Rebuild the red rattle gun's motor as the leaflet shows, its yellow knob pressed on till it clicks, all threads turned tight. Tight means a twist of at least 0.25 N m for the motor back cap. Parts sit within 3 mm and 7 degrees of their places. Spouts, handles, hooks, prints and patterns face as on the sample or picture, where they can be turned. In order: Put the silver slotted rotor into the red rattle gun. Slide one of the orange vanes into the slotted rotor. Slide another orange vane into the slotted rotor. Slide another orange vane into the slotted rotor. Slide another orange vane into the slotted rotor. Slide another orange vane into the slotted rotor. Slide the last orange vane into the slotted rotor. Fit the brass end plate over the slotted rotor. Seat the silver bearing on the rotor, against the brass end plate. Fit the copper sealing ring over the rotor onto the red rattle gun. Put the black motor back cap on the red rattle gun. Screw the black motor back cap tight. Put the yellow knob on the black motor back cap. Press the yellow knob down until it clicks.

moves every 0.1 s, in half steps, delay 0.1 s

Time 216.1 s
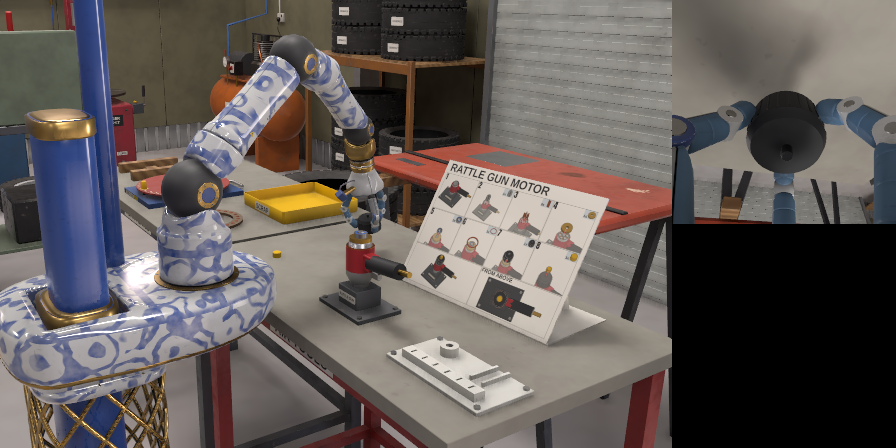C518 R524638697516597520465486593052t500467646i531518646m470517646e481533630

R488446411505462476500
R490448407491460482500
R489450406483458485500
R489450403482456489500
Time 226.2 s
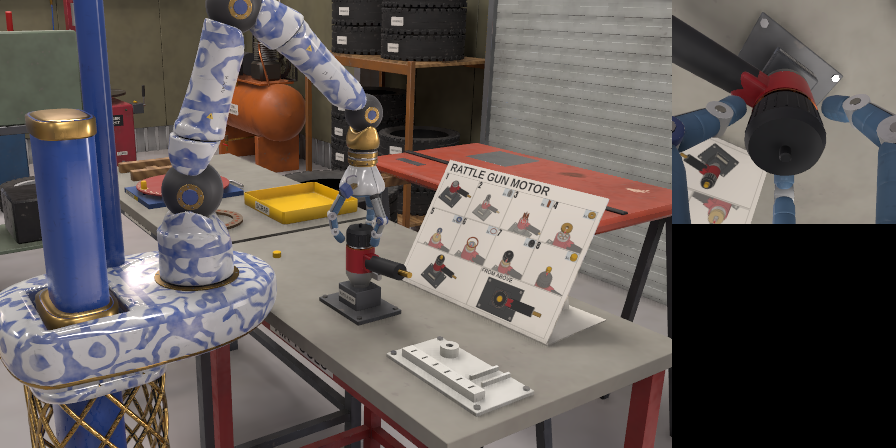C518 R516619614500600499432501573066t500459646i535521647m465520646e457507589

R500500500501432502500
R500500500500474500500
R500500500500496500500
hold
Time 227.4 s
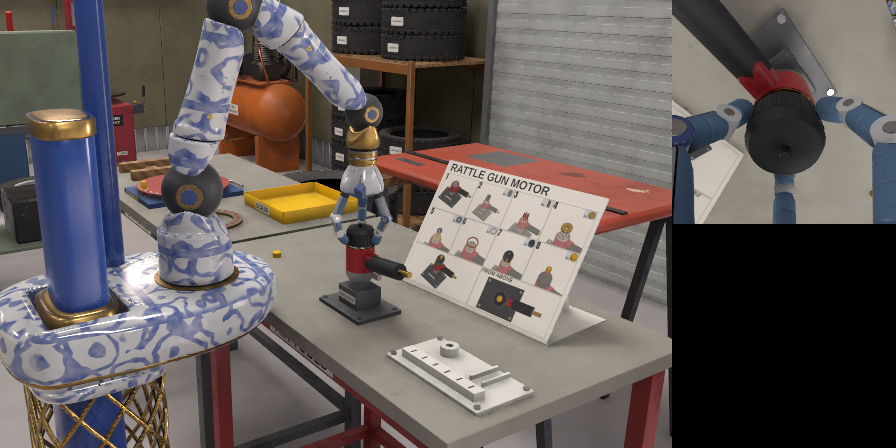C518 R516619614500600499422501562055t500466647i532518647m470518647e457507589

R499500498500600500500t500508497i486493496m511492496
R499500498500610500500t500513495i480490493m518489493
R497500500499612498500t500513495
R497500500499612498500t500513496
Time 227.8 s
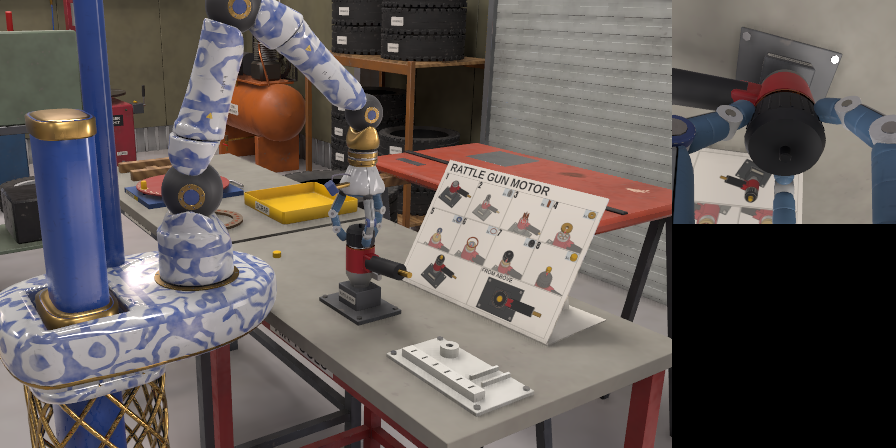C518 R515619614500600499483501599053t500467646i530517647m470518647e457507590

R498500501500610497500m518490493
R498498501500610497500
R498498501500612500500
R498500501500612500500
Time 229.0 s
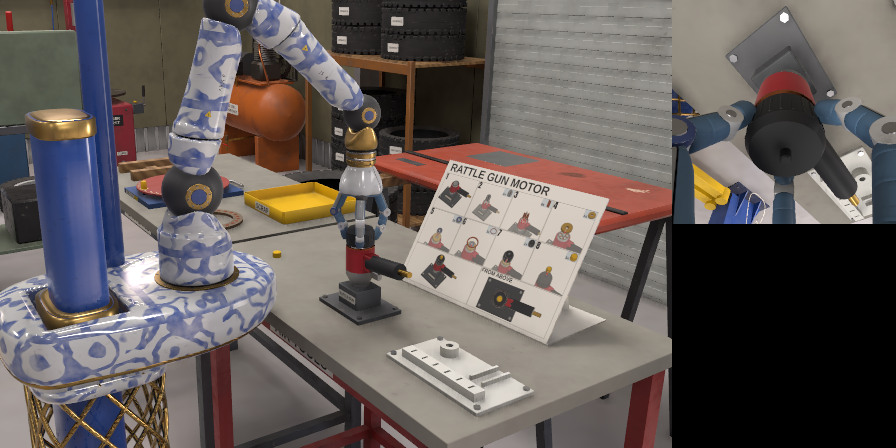C518 R515620614501600499578499437052t500467646i530517646m470518647e455506592

R501500502499612498500
R500500500499610498500
R500498500499612498500
R500500500499612498500m519490493
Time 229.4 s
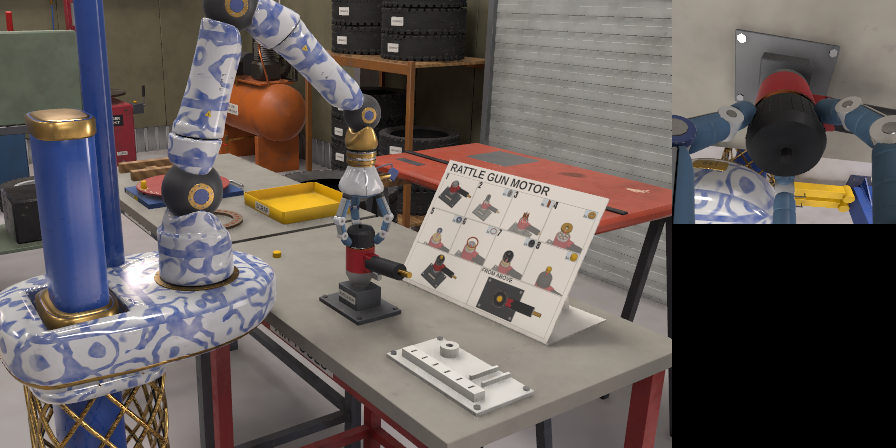C518 R515620614501600498509498400052t500468646i530517647m470518647e455506593

R500500500500610497500e503500498
R500500500499610498500
R502500499500606500500
R500500500500568500500
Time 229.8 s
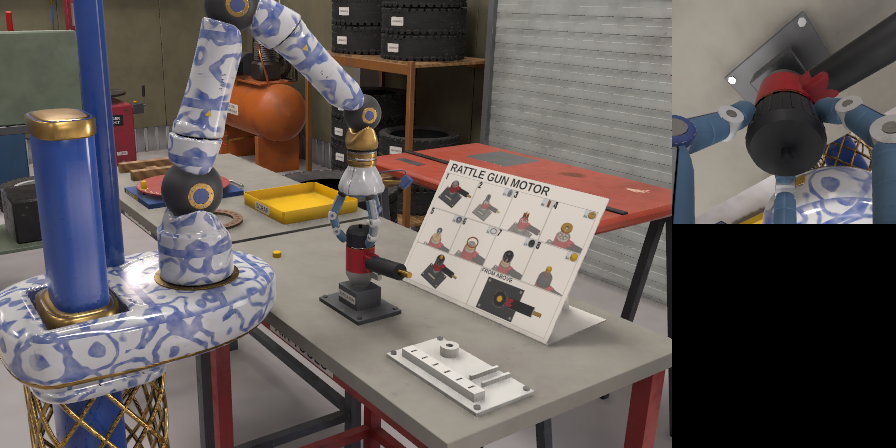C518 R516620614500600498434499425052t500468646i531517647m471518647e455506594

R500498500
R500498500500504500500
Ri481492493
Rt500509497i485494495m514492495
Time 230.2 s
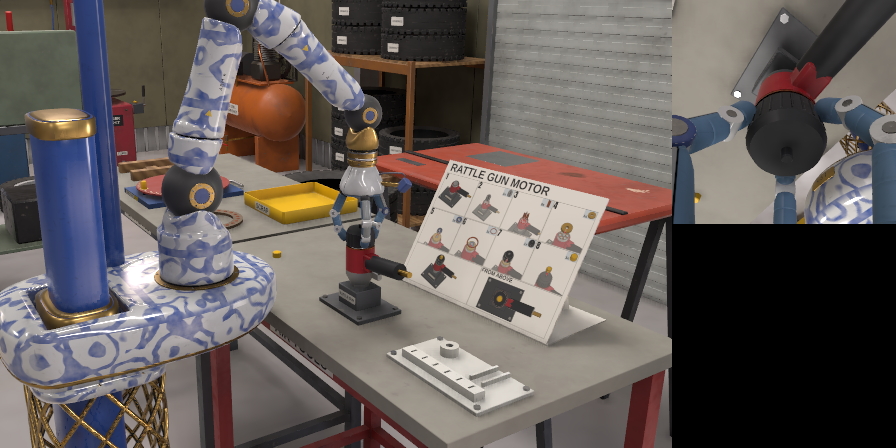C518 R516620614500600499421499439052t500468646i531517647m471518647e455506594

R500500500500498500500t500503499i495498499m505497499
R500500500500494500500t500499500i501500500m499500500
R500498500500488500500t500499500i501500500m499501500
R500500500498482501500t500498500i502500500m499501500
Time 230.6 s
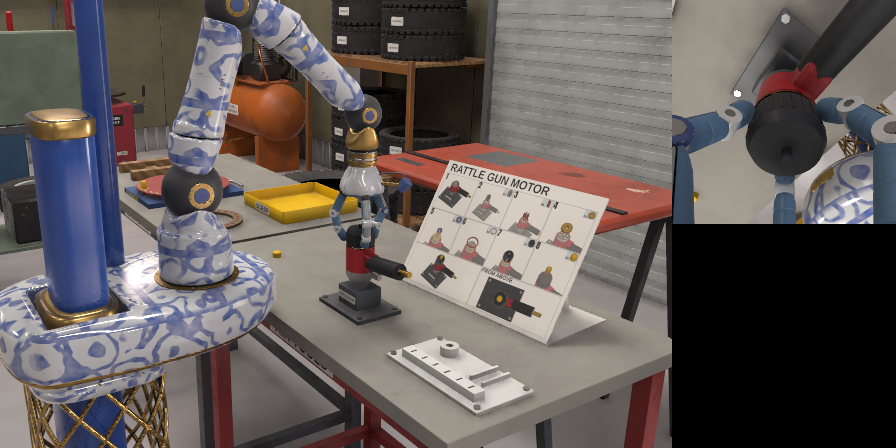C518 R516620614501600499422500437055t500466646i532518647m469519647e455506594

R498500501498466501500t500498500i502501500m499501500
R498500501500446500500t500494500i504502500m496503500
R500500500501418502500m496502500
R500500500501398502500i501501500m497501500
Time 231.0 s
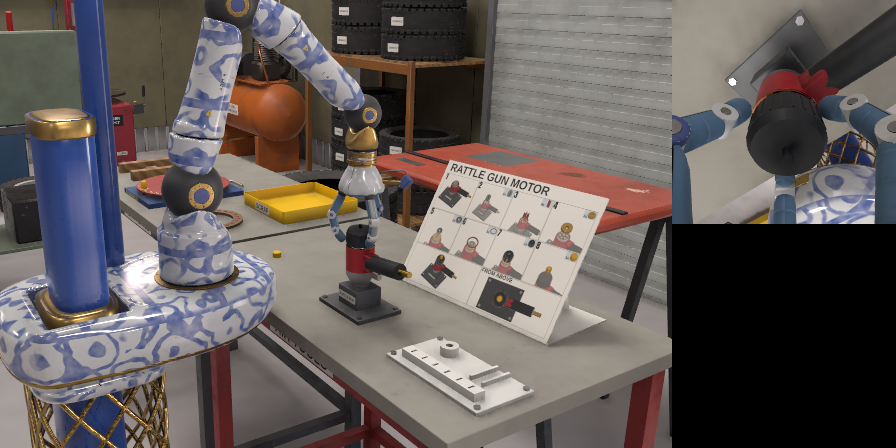C518 R515620614501600498445499417062t500462646i535519647m467520647e455506594

R500500500501388502500i500501500
R497498500500388500500
R497498500500388500500
R497500500500388503500
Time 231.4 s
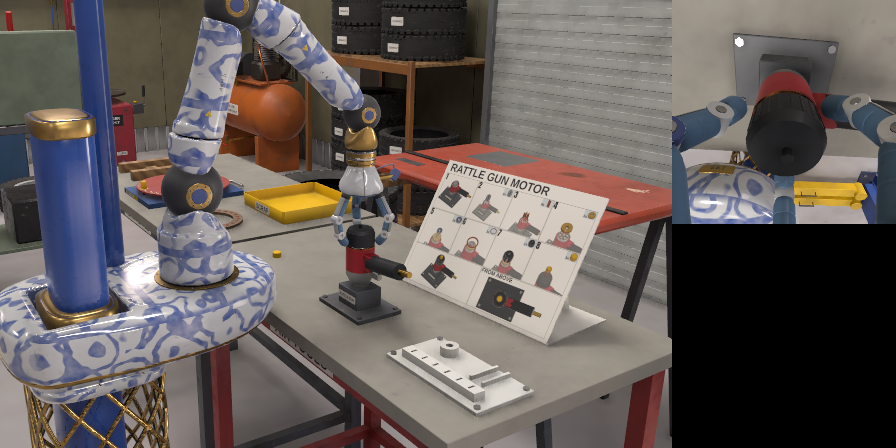C518 R515620614501600499522498402066t500460646i535520647m465521647e455506593

R500500500500388503500
R502500499501386502500
R499500498501388502500
R499500498501386502500
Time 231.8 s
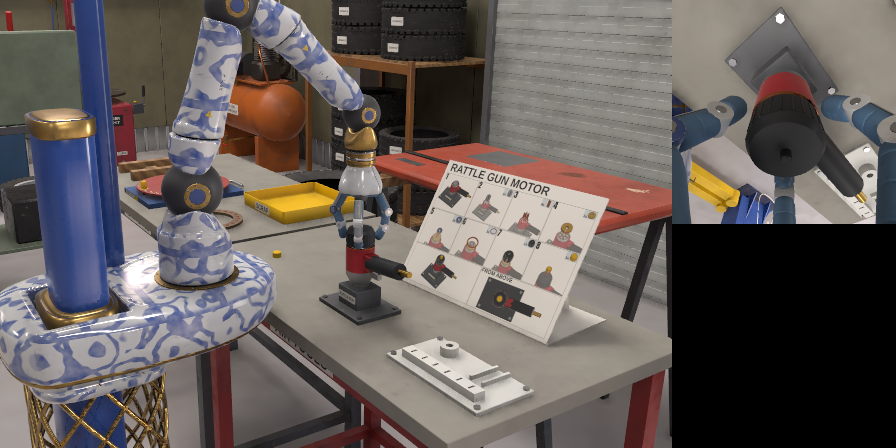C518 R515620614501600499586499449066t500460646i535520647m465521647e455506592

R499500498498388501500
R500500497498388501500
R500498497500386503500
R502498499501388502500
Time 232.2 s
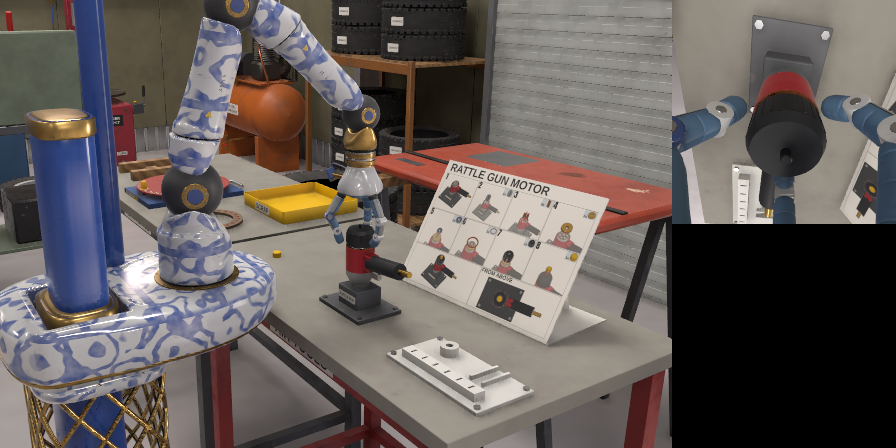C518 R515620614501600499596500528066t500460646i535520647m465521647e455506591

R502500499501386502500
R500500500501388502500
R502500499500386503500
R502500499498386501500
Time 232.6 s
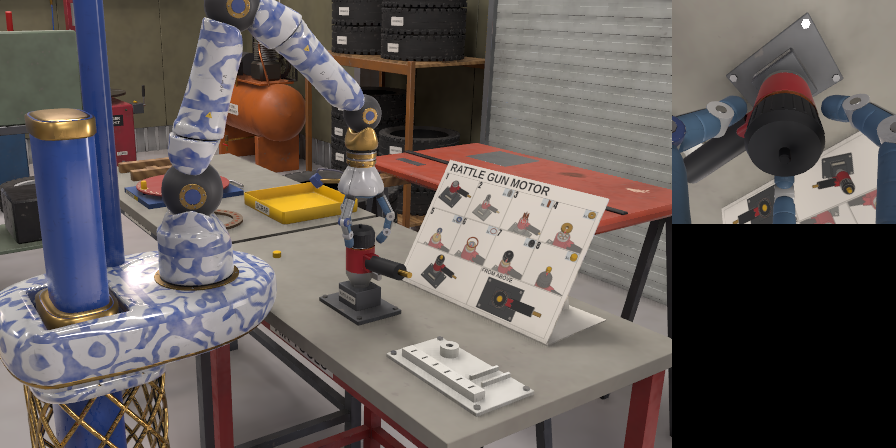C518 R515620614500600500545500589066t500460646i535520647m465521647e456506590

R503500500500386500500
R501500502501388502500
R501498502501388502500
R500500500500388500500
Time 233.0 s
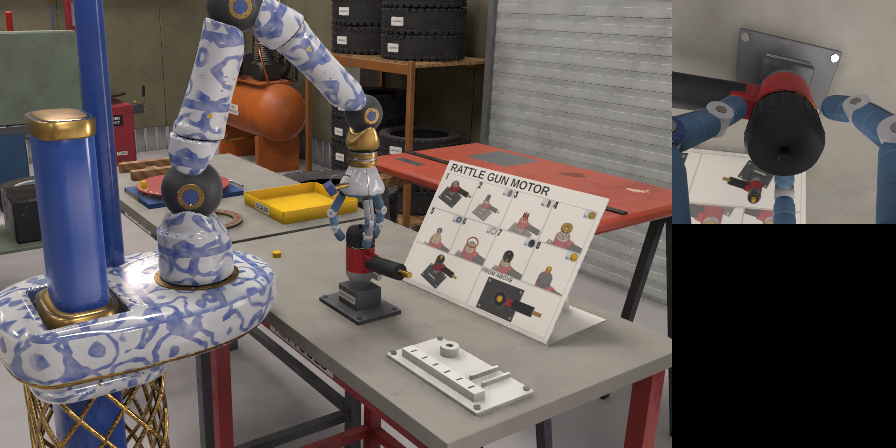C518 R515620614500600499466501594066t500460646i535520647m465521647e457506589

R500500500500386500500
R501500502498394501500
R503498500498432501500
R500500500500476500500
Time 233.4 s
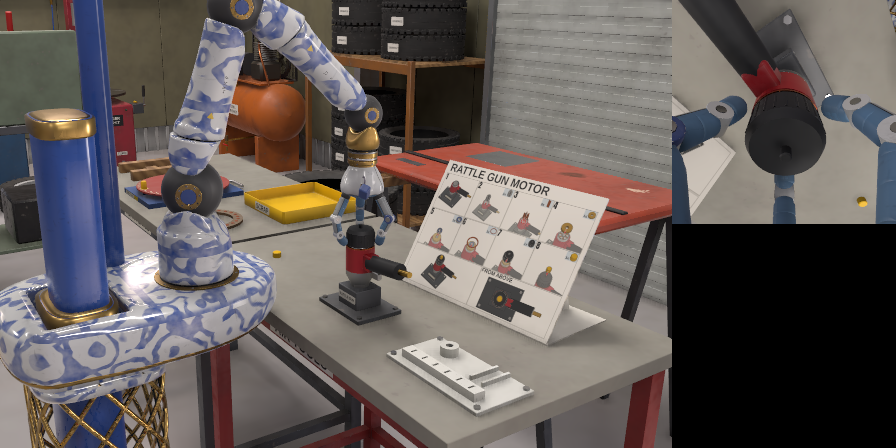C518 R516620614500600498410501544066t500460646i535520647m465521647e458507589

hold
hold
R500498500500504500500t500502500i497498500m502498500
R500498500500508500500t500504500i495497500m504497500
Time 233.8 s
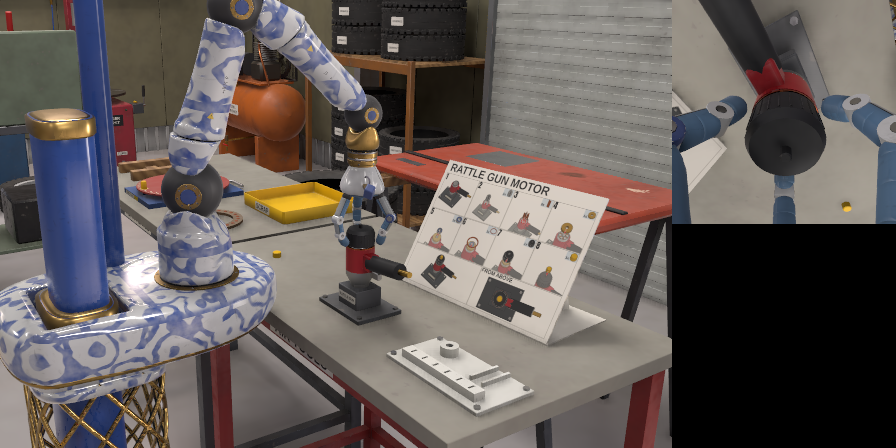C518 R516620614500600498408501540066t500460646i535520647m465521647e458507589

R500500500500516500500t500505500m504497500
R500500500500526500500t500504500i495497500m505497500
R500500500500544500500t500504500i499500500m505497500
R500500500500562500500t500504501m501500500
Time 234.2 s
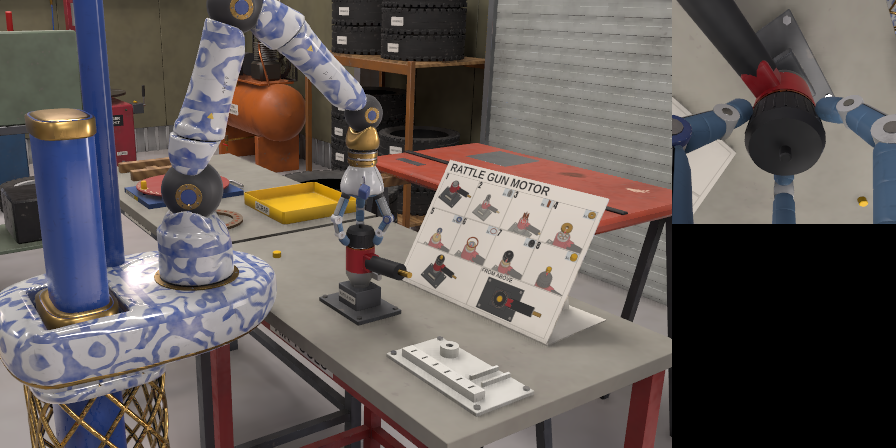C518 R516620614500600498415501553056t500465646i532517647m469518647e457507589

R499500498502584499500t500501500i495499499m503498499
R499500498500602497500t500506498i488494497m510494497
R497500500499608498500t500511496i482490494m516490494
R500500500500610500500t500513496i481490493m518489493
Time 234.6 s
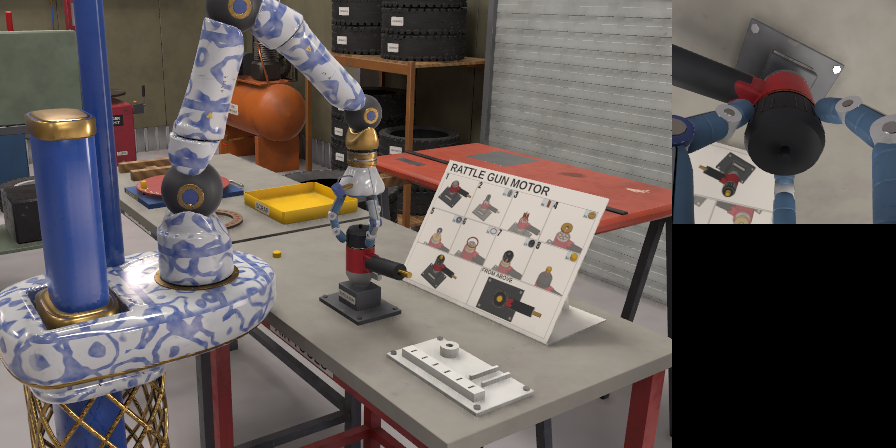C518 R515620614500600499463501593054t500466647i531517647m470518647e457506589

R499500498500612500500t500513496m518490493
R497500500499612498500
R498500501499612498500
R498500501500612497500i483490494
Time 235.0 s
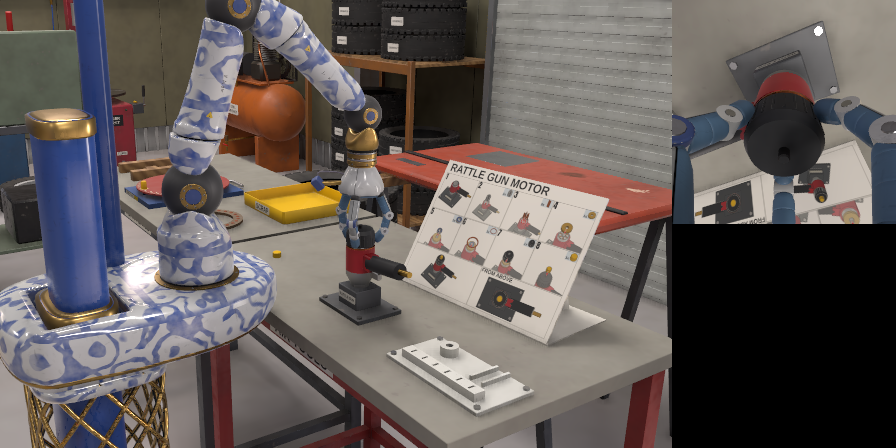C518 R515620614500600499542501591052t500467646i530517646m470517647e456506590

R498500501500612497500
R498500501500612500500
R498500501500610500500
R498500501499610498500
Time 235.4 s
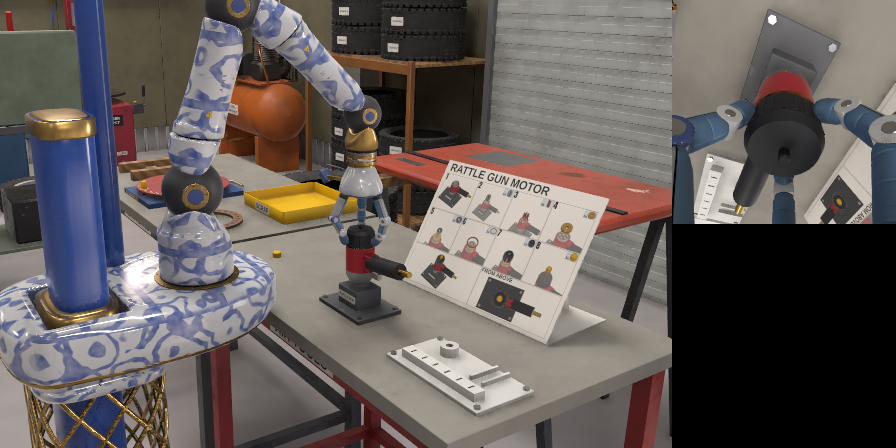C518 R515620614500600499595500533052t500467646i530516646m470517647e456506591

R498500501500612497500
R498500501500612497500
R498498501499612498500
R500500503499612498500
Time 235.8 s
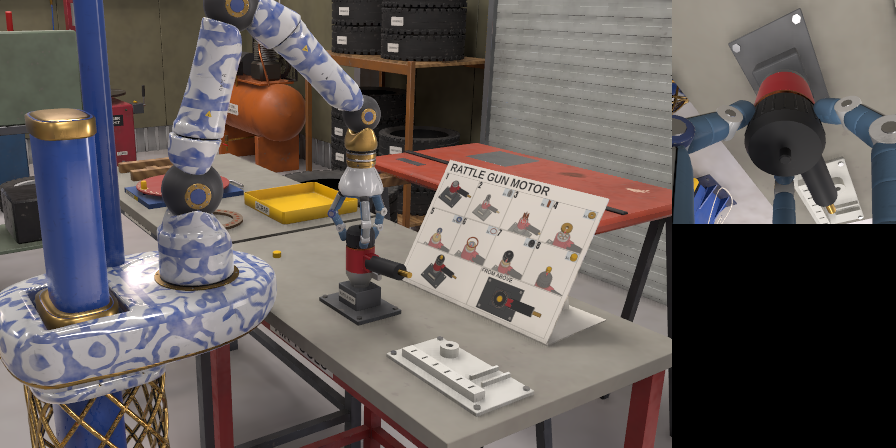C518 R515620614501600499589499454052t500467646i530517647m470518647e455506592

R500500503499610498500
R500500503499612498500
R501500502499612498500
R501498502499612498500
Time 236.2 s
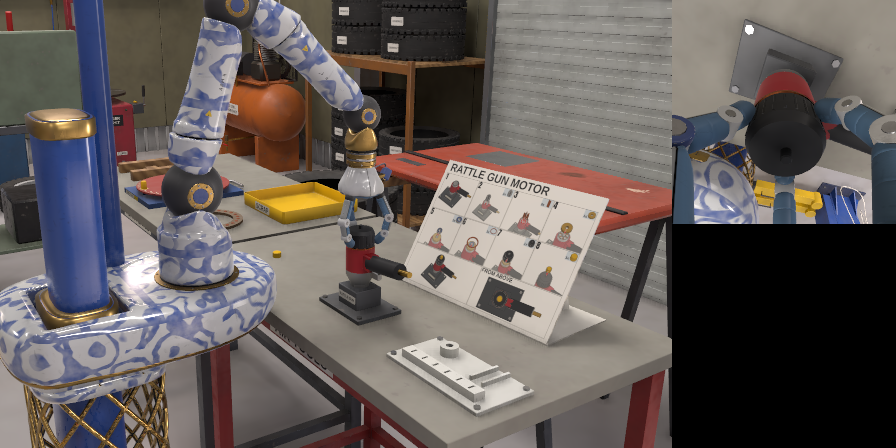C518 R515620614501600499528498404052t500467646i531517647m470518647e455506593

R501500502499610498500e502500499
R501500502500610497500
R500500500500610497500
R500500500500604500500
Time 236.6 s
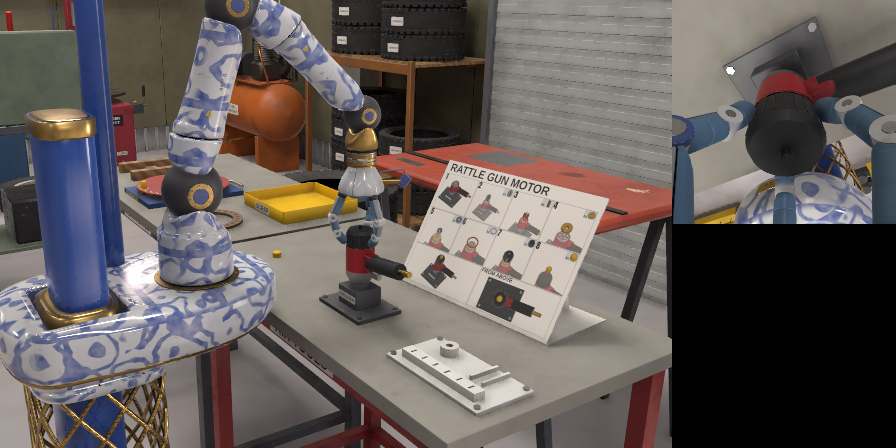C518 R516620614501600498451499413052t500467646i531517647m471518646e455506594

R501500502500568500500i481491493
hold
hold
hold
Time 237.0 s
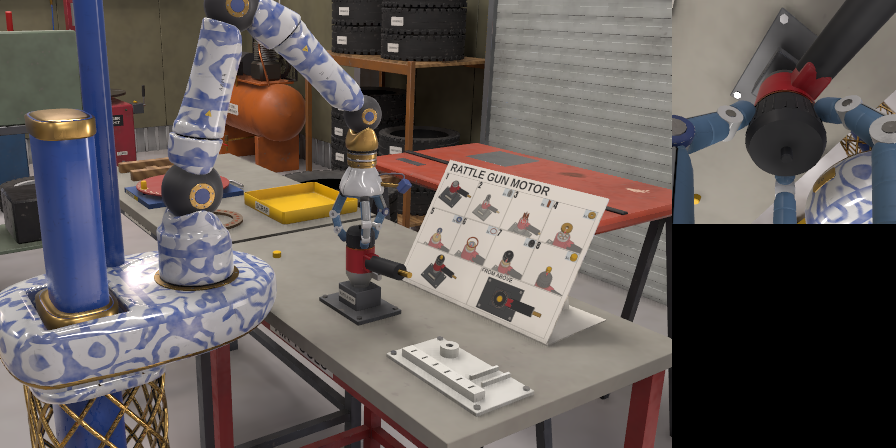C518 R516620614501600498420500440052t500467646i531517647m471518646e455507594

Rt500506498i490495497m509494497
R500498500500494500500t500499500i500499500m501500500
R500498500500488500500i501500500m499500500
R500500500500480500500t500499500i501500500m499501500
R500500500498464501500t500498500i501501500m499501500
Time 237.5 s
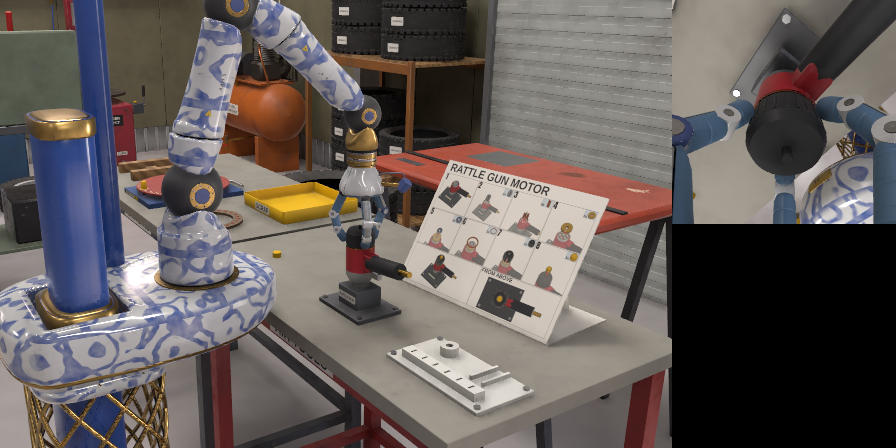C518 R516620614501600498424500435056t500466646i533518647m469519647e455506594

R500500500500444503500t500497500i502501500m498502500
R498500501501420502500t500495500i503502500m496502500
R498500501501398502500
R498498501500388500500
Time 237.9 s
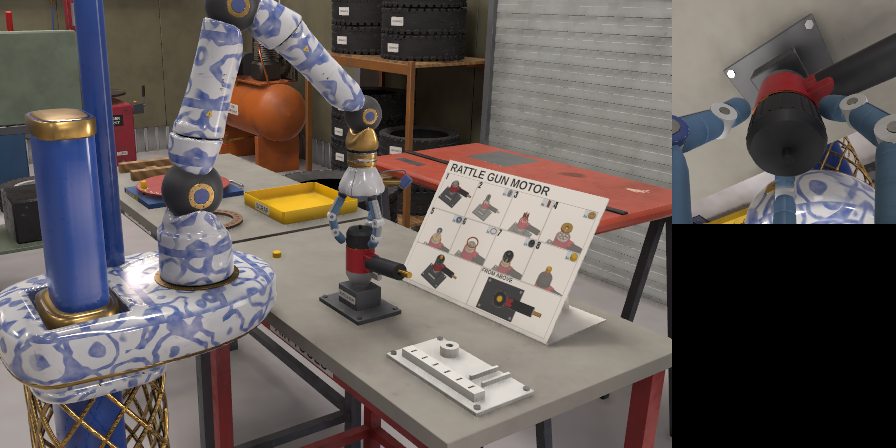C518 R515620614501600498462499408063t500462646i535519647m466520647e456507594

R500498500500388500500t500498501m499500500
R499500498501388502500
R499500498500390503500t500499500
R499500498500388503500
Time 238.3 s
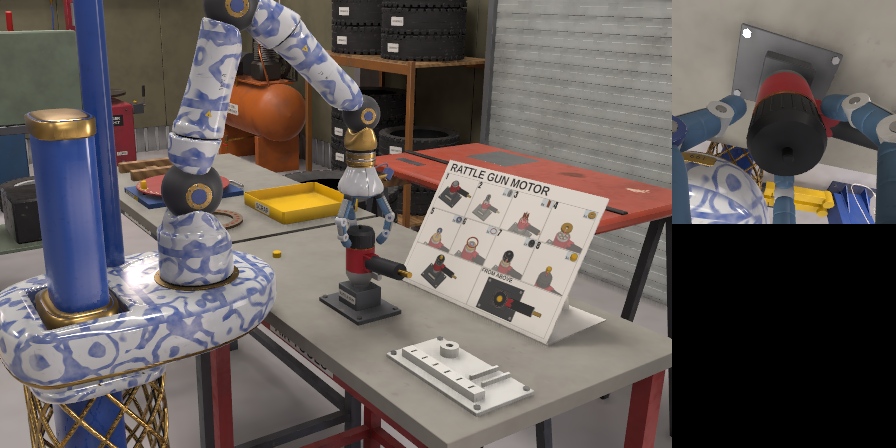C518 R515620614501600499541499409066t500459647i536520647m465521647e455506593

R499500498501386502500
R499500498501386502500
R500500500500388500500
R500500500498388501500
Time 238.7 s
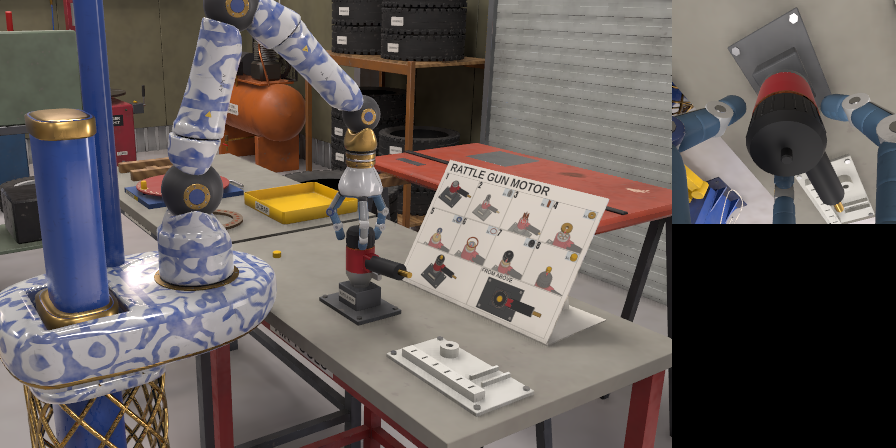C518 R515620614501600499595499468066t500459646i536520647m465521647e455506592

R500500497500388503500
R500500497500386503500
R502500499501388502500
R500498500501388502500
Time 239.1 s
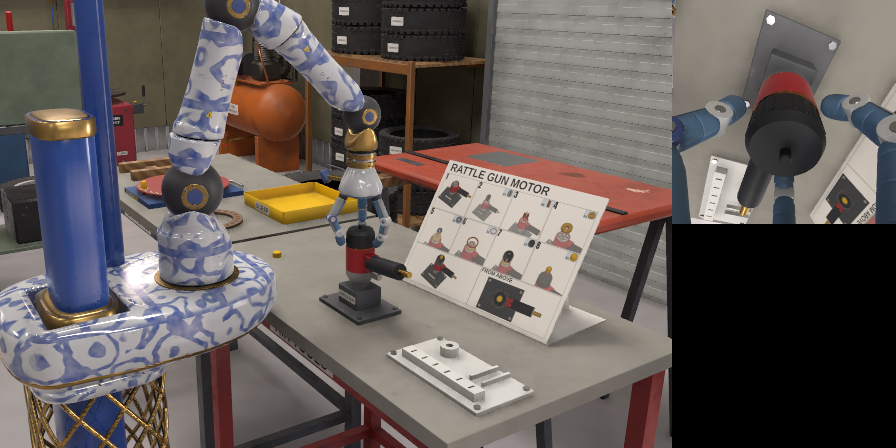C518 R515620614500600499588500547066t500459646i536520647m465521647e456506591

R502498499501388502500
R502500499500388500500
R500500500498386501500
R500500500498388501500
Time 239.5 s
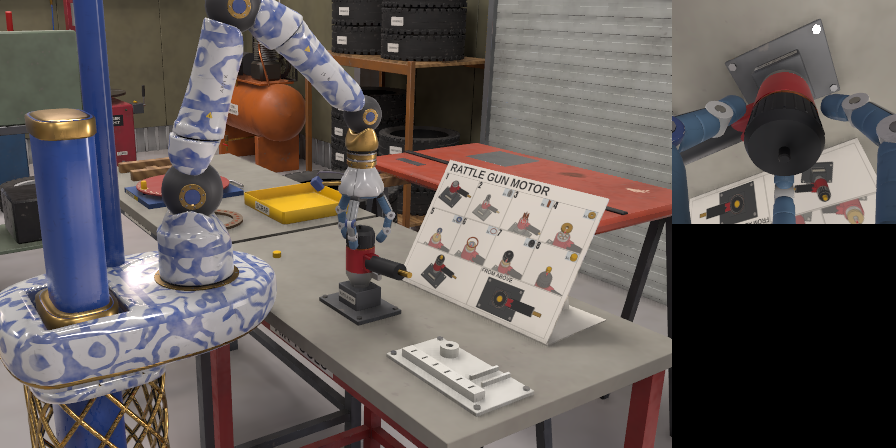C518 R515620614500600499526501597066t500459646i536520647m465521647e456506590

R503500500501388502500
R503500500501386502500
R502498499500386503500
R500498500498386501500
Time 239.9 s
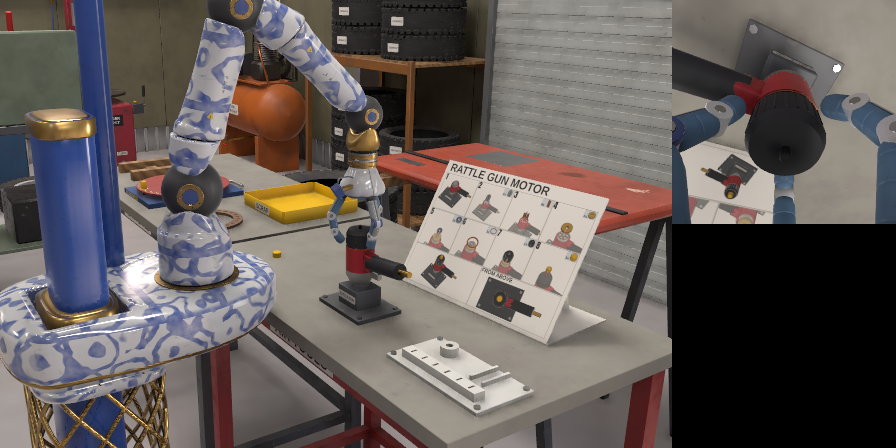C518 R516620614500600499447501585066t500459646i536520647m465521647e457507589

R501500502500396500500
R500500500500434500500
R500500500500474500500
hold
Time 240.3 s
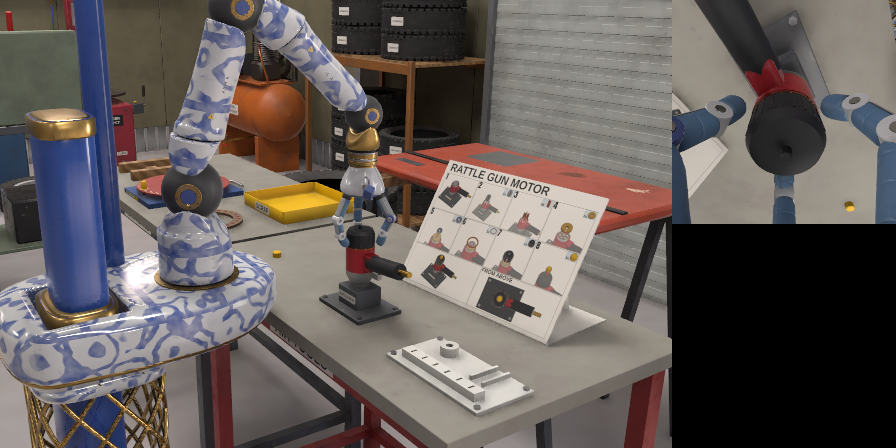C518 R516620614500600498408501540066t500459646i536520647m465521647e458507589

hold
R500500500500504500500t500502500i497499500m502498500
R500500500500508500500t500505500i495498500m504497500
R500500500500516500500i495498500m504497500
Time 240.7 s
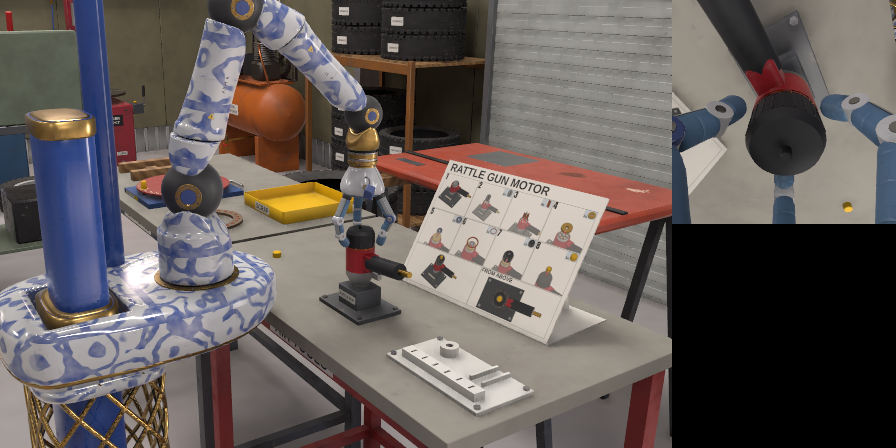C518 R516620614500600498409501541064t500460646i535519647m465520647e458507589

R500500500500526500500t500505500i495497500m505498500
R500500500500544500500t500505500i499500500m505498500
R500500500502562499500t500505500m501500500
R499500498502584499500t500504499i492497498m505496498
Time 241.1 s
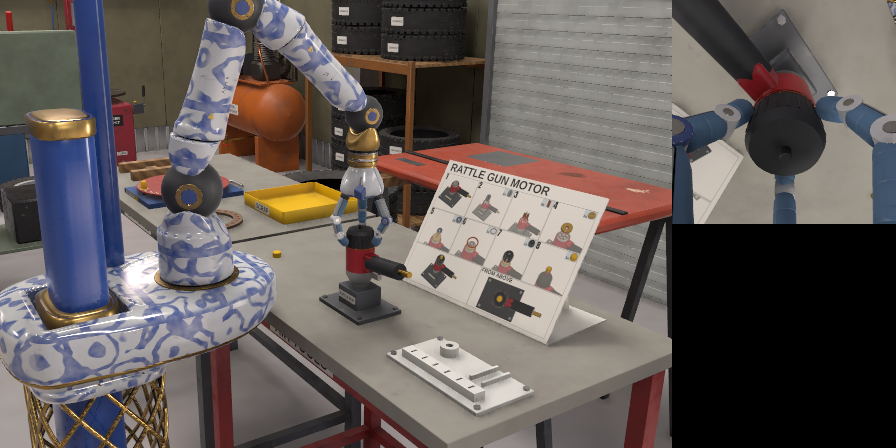C518 R516620614500600498422501562056t500465647i532518647m470519647e458507589

R499500498500602500500t500513496i479488492m517488493
R497500500499610498500t500522491i469482485m529482486
R497500500499612498500t500526489i467480482m533481483
R497498500499612498500m532482483
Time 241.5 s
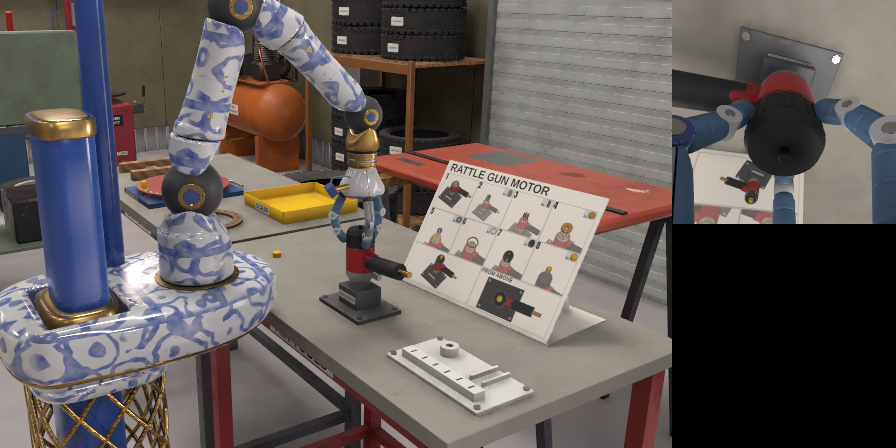C518 R515620614500600499483501599052t500467646i530517646m471517646e457507590

R497498500500612500500
R497498500502612499500
R498498501500612497500
R498498501499614498500
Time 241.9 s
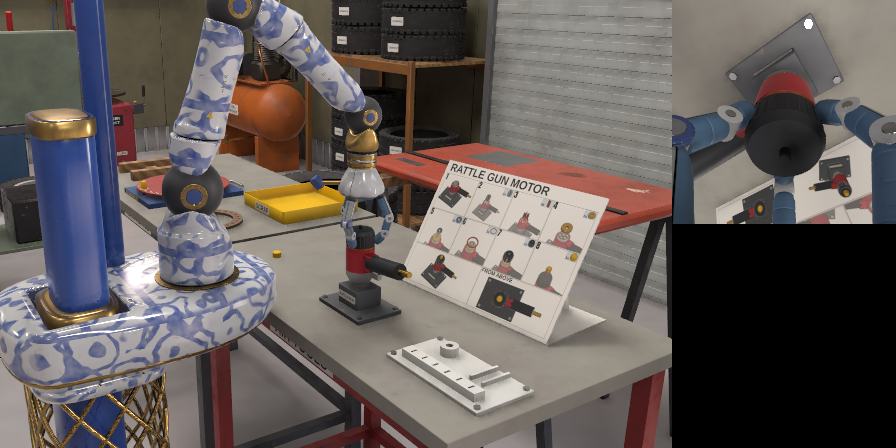C518 R515621614500600499560500580051t500467646i530517646m471517646e456506591

R497498502499612498500
R497498502499612498500
R498498501500612497500
R500498503500612497500
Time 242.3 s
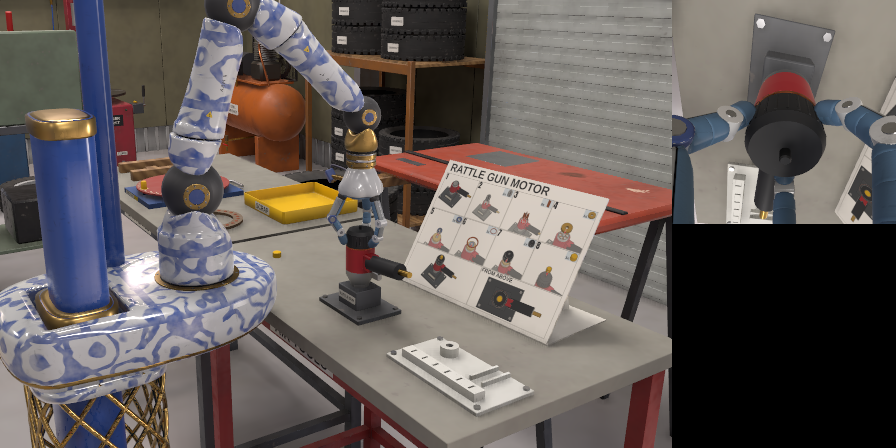C518 R515621614500600499599500511051t500467646i529518646m471517646e456506592

R500498503499608498500i469479483m532482483
R500498503500592500500
R500498503499572498500
R500498503499564498500
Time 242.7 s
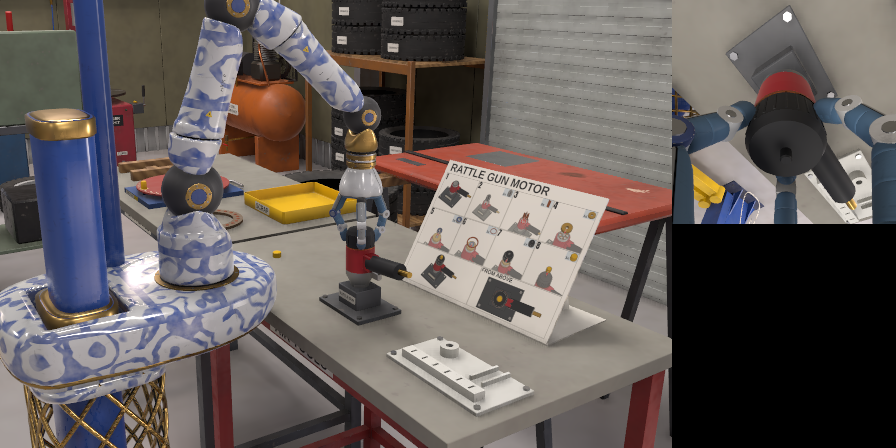C518 R515621614500600499582499443051t500467646i530517646m472518646e456506593

R500498503499562498500
R500498503499562498500
R502498503499560498500
R502498503500562500500t500524490i466483483m528477483
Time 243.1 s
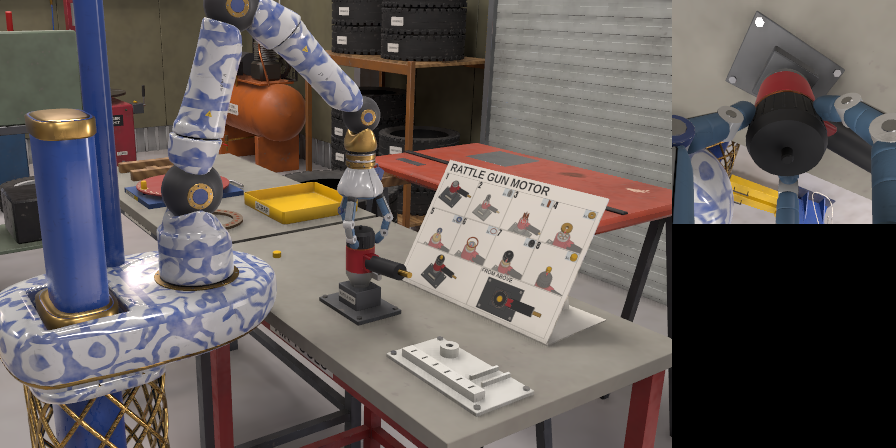C518 R515621614501600499550498413051t500468646i532514646m474521646e455506593

R502498503502560499500i464486482m527474483
R502498503499546498500i462489483m525472484e501500494
R500500500500496500500i462491483m523470483e500500500
Ri461493483m522467483
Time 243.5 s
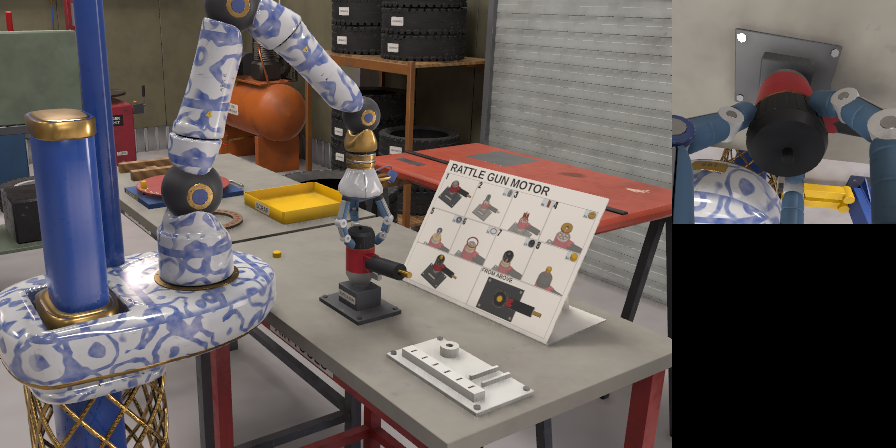C518 R515621614501600499519499402051t500468645i534510646m477525646e456507593

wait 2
Ri463492484m525469483
Rt500520493i467493487m526475485
R497498500t500509497i486496496m511490496
Rt500499500i500499500m500500501
R497496500t500499500i501500500m499500500
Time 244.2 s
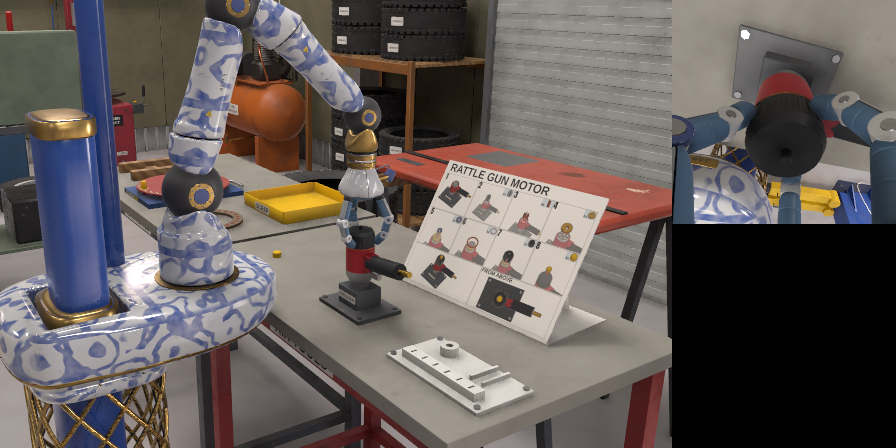C518 R515621614501600499528499404052t500467646i532512646m474523646e455506594

Rt500498500i501501500m498500500
Rt500498500m498500500
R500498500t500496500i502503500m496501500
Rt500495500i502506500m494499500
Rt500496501i501507500m494498500
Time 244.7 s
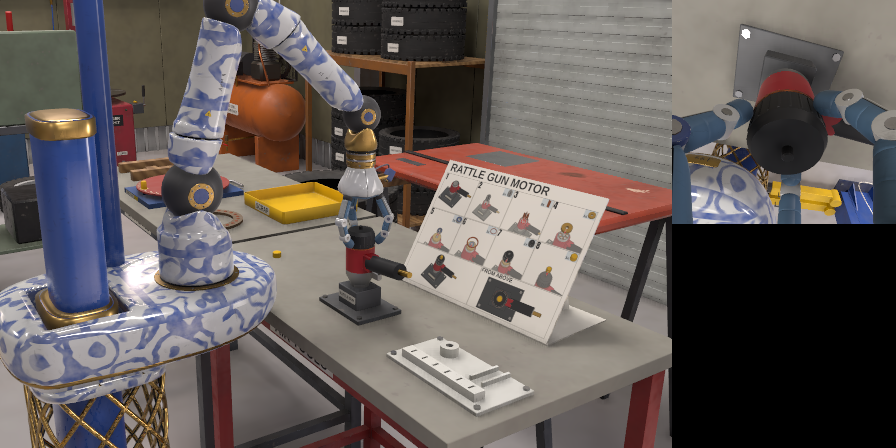C518 R515620614500600499527499404059t500464646i536514647m471524647e455506594

R500498500i500505500m496497500
R500480500i499502500
R498458501t500499500m499498500
R486446518502494493500
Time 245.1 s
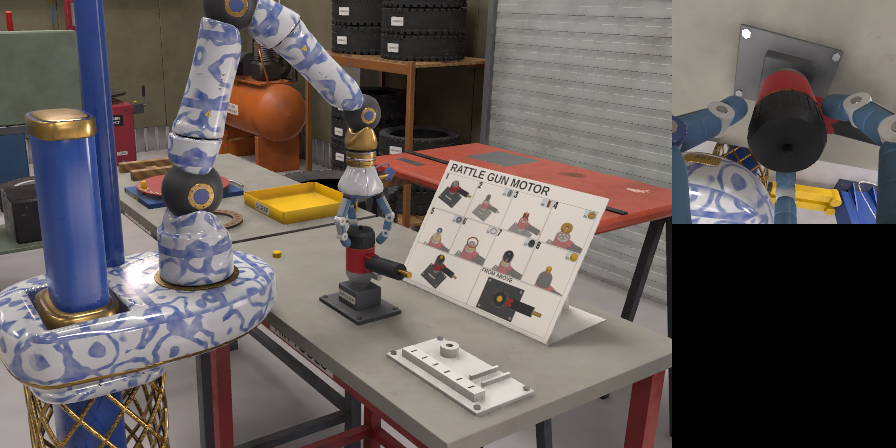C518 R515619614500600499527499404066t500460647i536520647m465522647e454506593

R473448541506486488500
R461468557511482482500
R456490564515480476500
R454508568516480475500
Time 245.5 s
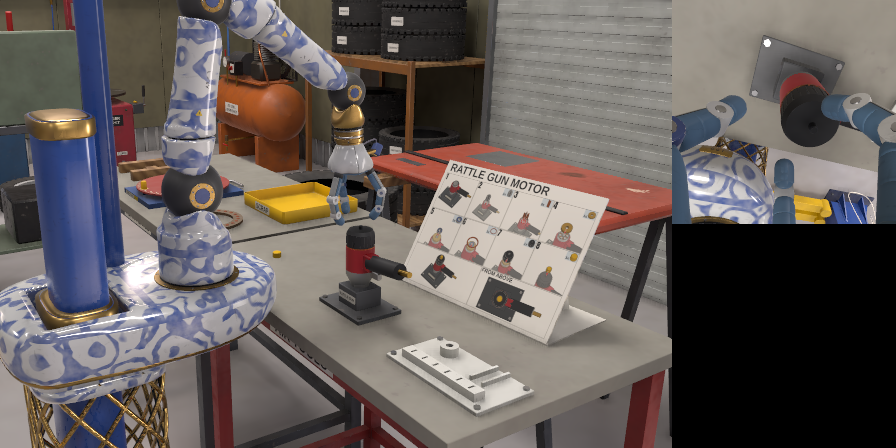C518 R510609622509600504535500406066t500459647i536520647m465521647e443504588

R452516572517478477500
R448524577516474485500
R444528585511470494500
R444534588504470499500
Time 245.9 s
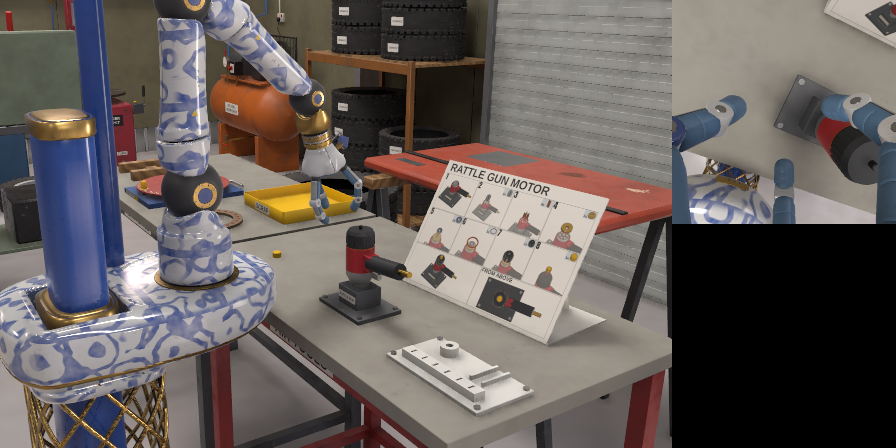C518 R500612637523596517550504414066t500459647i536520647m465521647e435504585

R445538590503468500500
R447540588503468500500
R445544587503468500500
R444548588503468500500
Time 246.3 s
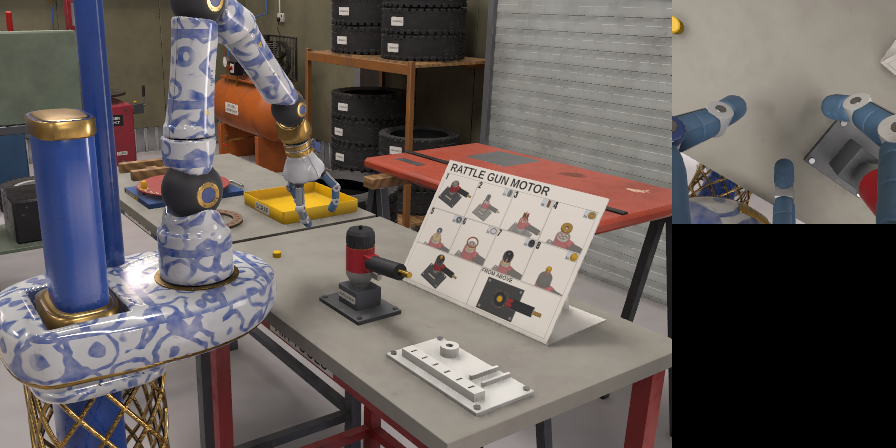C518 R489619656519595524568504427066t500459647i536520647m465520647e442504593

R445550587503468500500
R450552583497470502500
R451552580486472505500
R457550573479476509500
